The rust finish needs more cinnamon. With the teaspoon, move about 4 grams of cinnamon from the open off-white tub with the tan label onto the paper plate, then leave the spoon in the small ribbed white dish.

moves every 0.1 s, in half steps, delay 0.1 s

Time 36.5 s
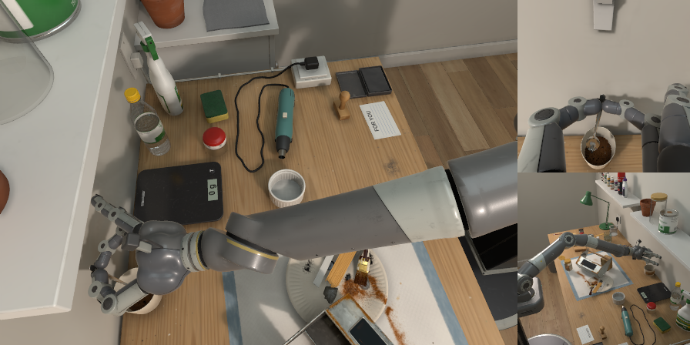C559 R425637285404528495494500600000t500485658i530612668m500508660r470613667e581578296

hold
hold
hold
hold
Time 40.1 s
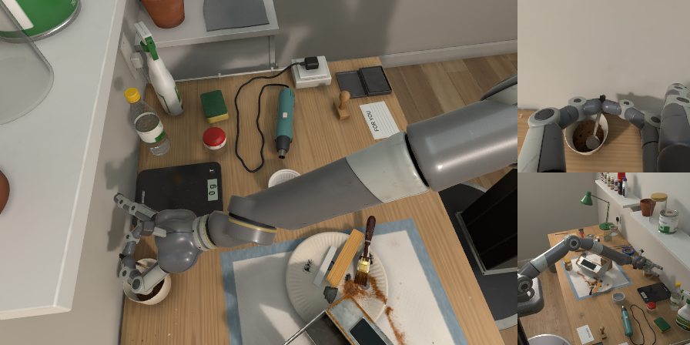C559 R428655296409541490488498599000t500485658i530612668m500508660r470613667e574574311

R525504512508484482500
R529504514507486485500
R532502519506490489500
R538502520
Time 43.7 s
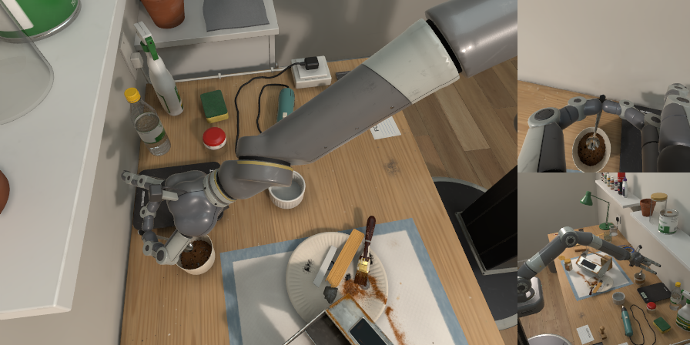C559 R440643304418554482475493597000t500485658i530612668m500508660r470613667e578552332

hold
hold
hold
hold
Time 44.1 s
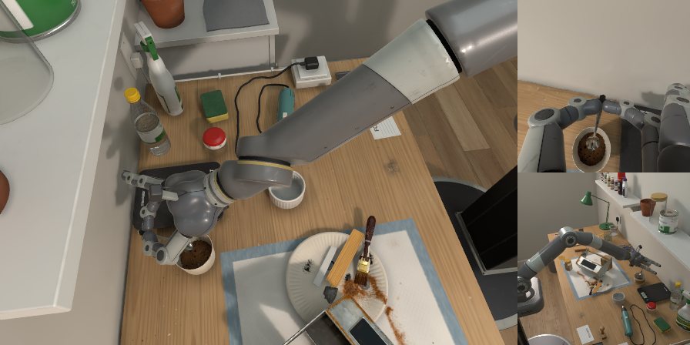C559 R440643304418554482475493597000t500485658i530612668m500508660r470613667e578552332

hold
hold
hold
hold
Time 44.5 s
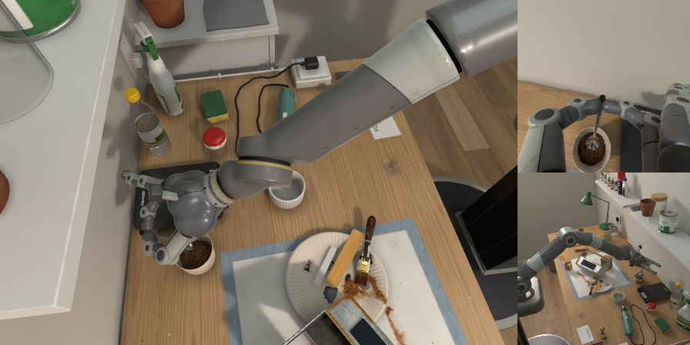C559 R440643304418554482475493597000t500485658i530612668m500508660r470613667e578552332

hold
hold
hold
hold
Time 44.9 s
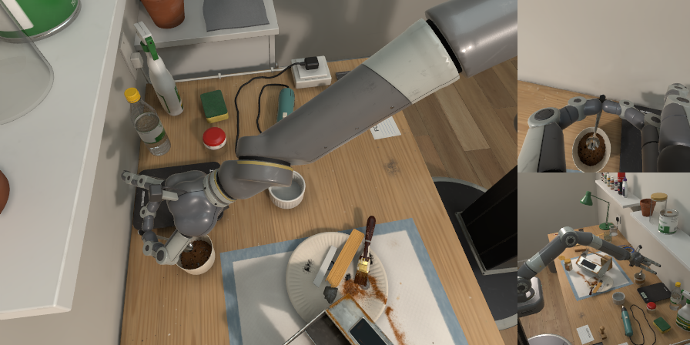C559 R440643304418554482475493597000t500485658i530612668m500508660r470613667e578552332

hold
hold
hold
hold
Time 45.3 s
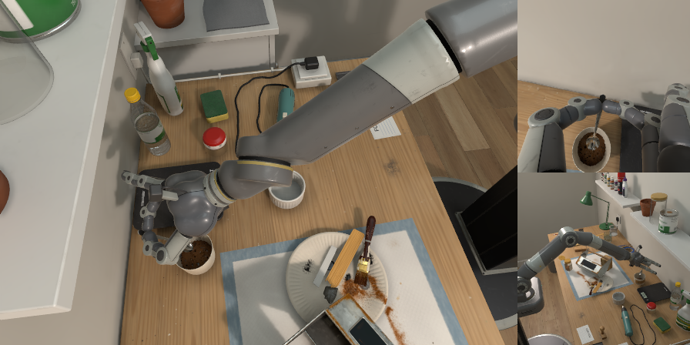C559 R440643304418554482475493597000t500485658i530612668m500508660r470613667e578552332

hold
hold
hold
hold
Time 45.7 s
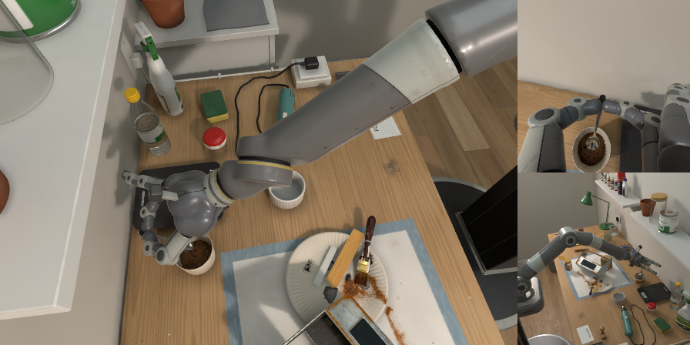C559 R440643304418554482475493597000t500485658i530612668m500508660r470613667e578552332

hold
hold
hold
hold
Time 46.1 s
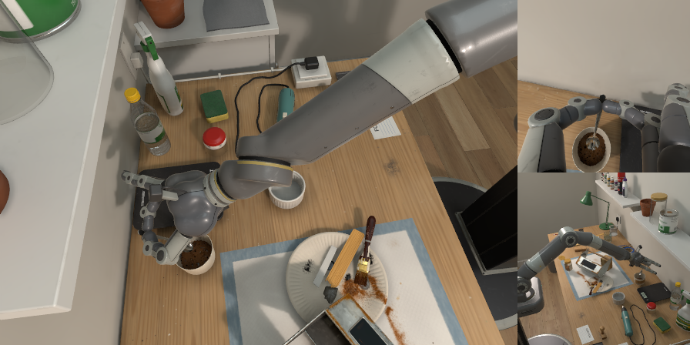C559 R440643304418554482475493597000t500485658i530612668m500508660r470613667e578552332

hold
hold
hold
hold
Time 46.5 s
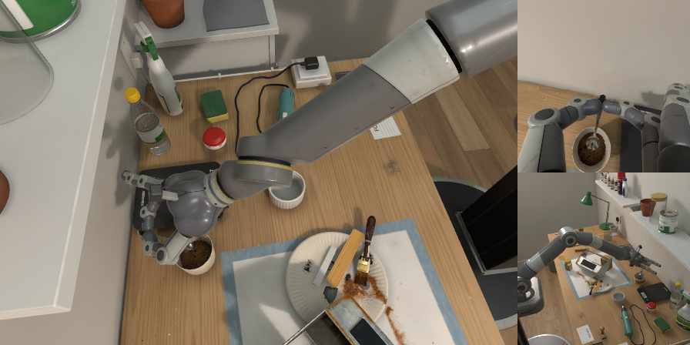C559 R440643304418554482475493597000t500485658i530612668m500508660r470613667e578552332

hold
hold
hold
hold
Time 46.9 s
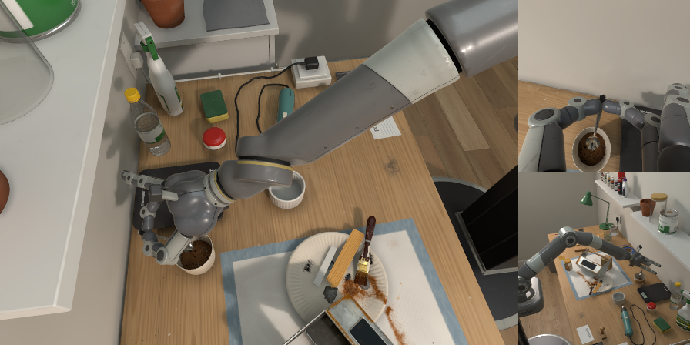C559 R440643304418554482475493597000t500485658i530612668m500508660r470613667e578552332

hold
hold
hold
hold
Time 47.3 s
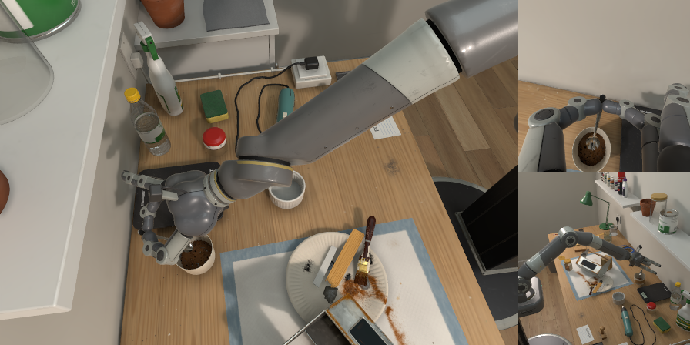C559 R440643304418554482475493597000t500485658i530612668m500508660r470613667e578552332

hold
hold
hold
hold
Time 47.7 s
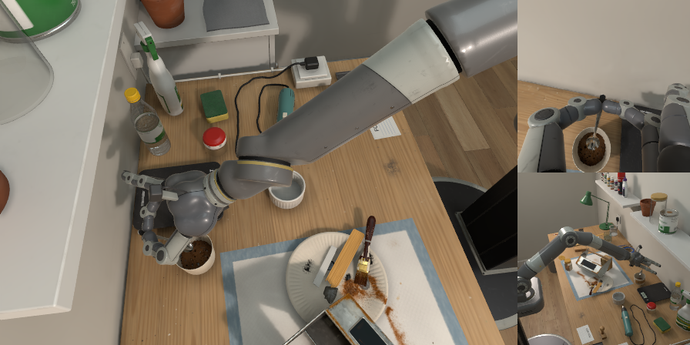C559 R440643304418554482475493597000t500485658i530612668m500508660r470613667e578552332

hold
hold
hold
hold
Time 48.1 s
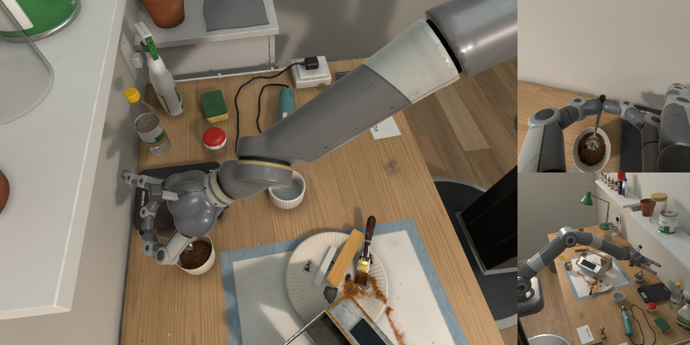C559 R440643304418554482475493597000t500485658i530612668m500508660r470613667e578552332

hold
hold
hold
hold
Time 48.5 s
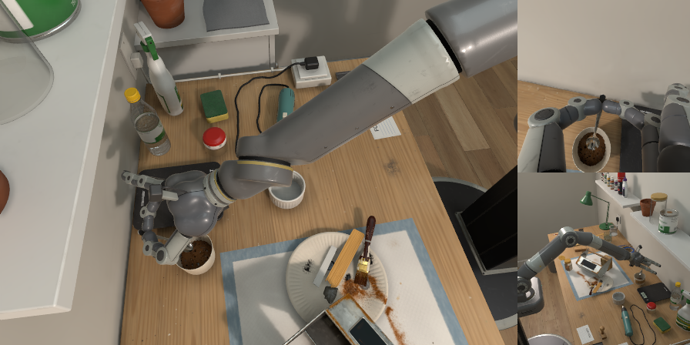C559 R440643304418554482475493597000t500485658i530612668m500508660r470613667e578552332

hold
hold
hold
hold
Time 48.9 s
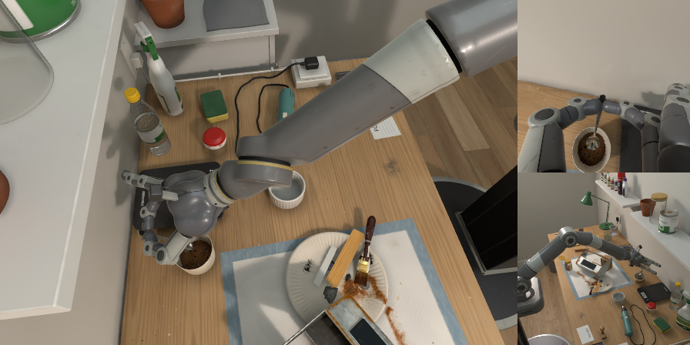C559 R440643304418554482475493597000t500485658i530612668m500508660r470613667e578552332

hold
hold
hold
hold
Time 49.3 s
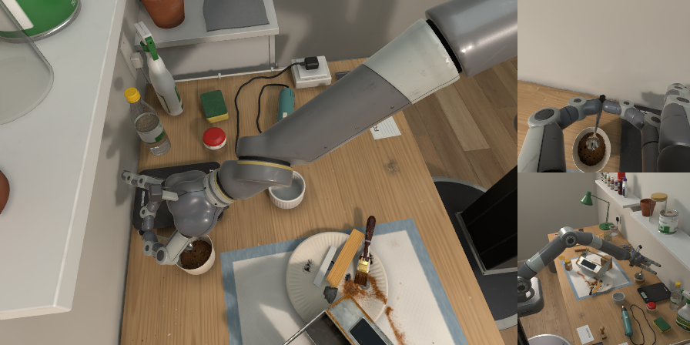C559 R440643304418554482475493597000t500485658i530612668m500508660r470613667e578552332

hold
hold
hold
hold
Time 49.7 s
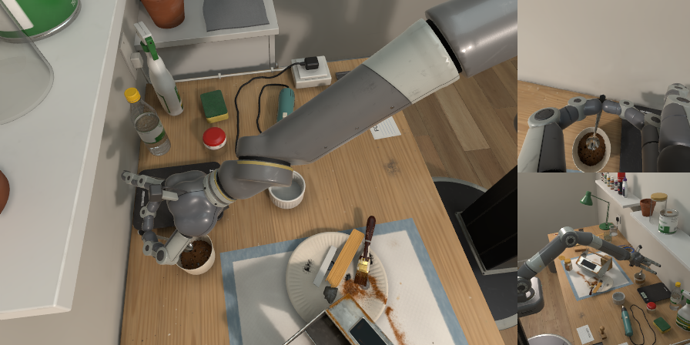C559 R440643304418554482475493597000t500485658i530612668m500508660r470613667e578552332

hold
hold
hold
hold
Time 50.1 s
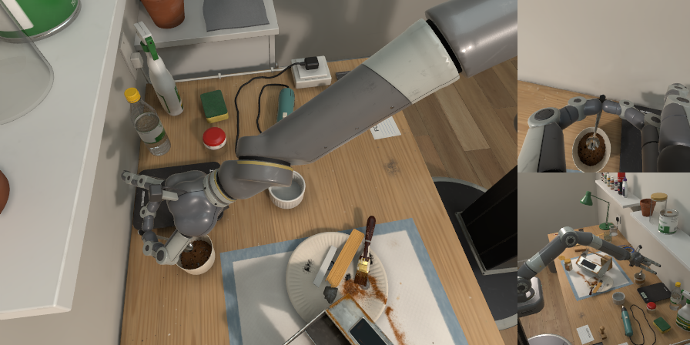C559 R440643304418554482475493597000t500485658i530612668m500508660r470613667e578552332

hold
hold
hold
hold
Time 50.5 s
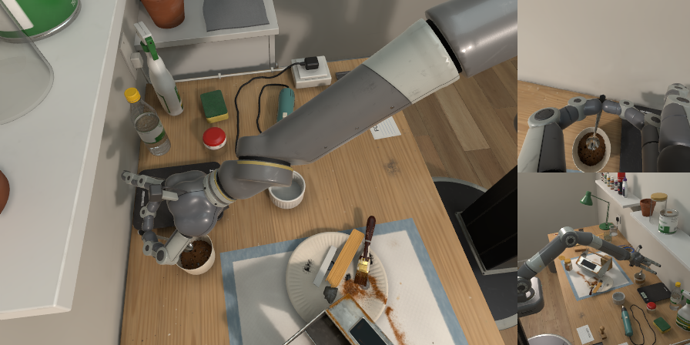C559 R440643304418554482475493597000t500485658i530612668m500508660r470613667e578552332

hold
hold
hold
hold
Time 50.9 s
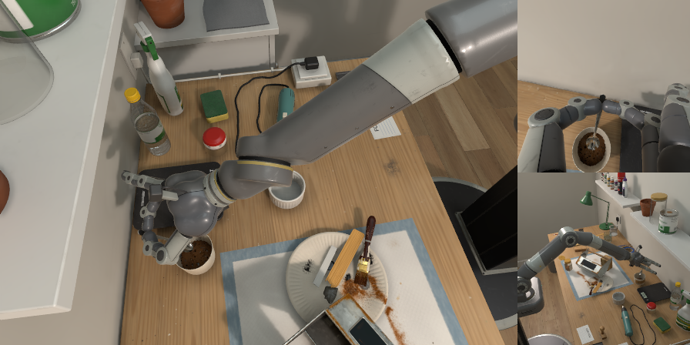C559 R440643304418554482475493597000t500485658i530612668m500508660r470613667e578552332

hold
hold
hold
hold
